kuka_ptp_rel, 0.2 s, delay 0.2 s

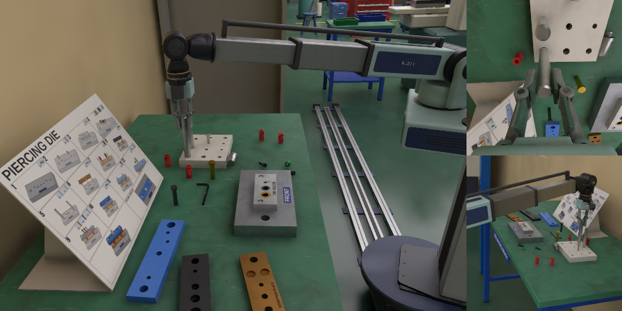R joints -35 98 196 209 0 -98 106, 747 496 137, 0 0 -100, -94 -34 0, 19. Torso joints 614. Base. Camera 175 1352 556, 39 -80 -46, -91 -42 -4

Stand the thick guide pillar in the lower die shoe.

PTP_REL {A1 -2.89, A2 0.69, A3 -6.5, A4 -6.6, A5 0.02, A6 -0.69, A7 2.90}
GRIP(10.8)
